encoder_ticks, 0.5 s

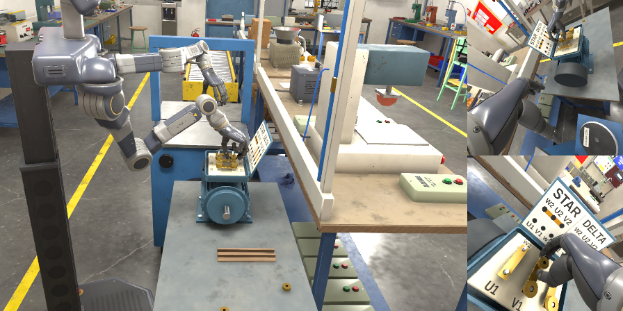R joints -48 38 40 93 -34 -85 10, 550 -92 995, -1 0 -100, 98 -20 -1, 29, tips 14 25 124, 24 69 125, 6 69 125, -9 40 60, -22 40 54. L joints -3 95 95 51 -63 -106 -113, 593 299 1093, 0 0 -100, -34 94 0, 96, tips 15 12 123, 21 -106 124, 4 -106 125, -13 -107 122, -28 -104 102. Torso joints 660. Base. Camera 10 -1350 1631, 36 83 -42, 93 -37 5
1502,2483,2504,3105,1657,1080,2157,29,14,25,124,24,69,125,6,69,125,-9,40,60,-22,40,54,2014,3127,3126,2627,1329,847,760,96,15,12,123,21,-106,124,4,-106,125,-13,-107,122,-28,-104,102,660,0,0,2048

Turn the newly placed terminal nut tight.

1748,2547,2478,2986,2129,892,1361,22,15,28,125,24,65,125,6,64,125,-10,40,66,-21,38,59,2014,3127,3126,2628,1329,847,759,96,15,12,123,21,-106,124,4,-106,125,-13,-107,122,-28,-104,102,661,0,0,2048
